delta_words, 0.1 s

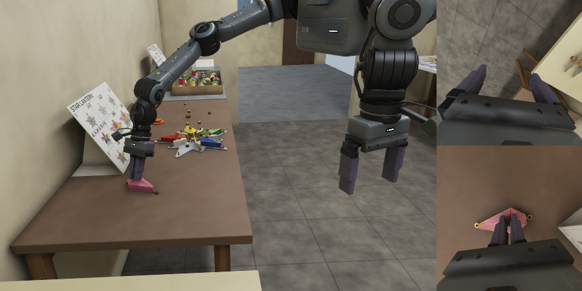R -296 501 942, -18 94 -29, -84 0 54, 12. L 271 301 522, 0 100 0, -93 0 -36, 94. Base. Camera 545, -1 39 92, 100 4 0

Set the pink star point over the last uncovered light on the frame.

R up 7 close 12 B500500500
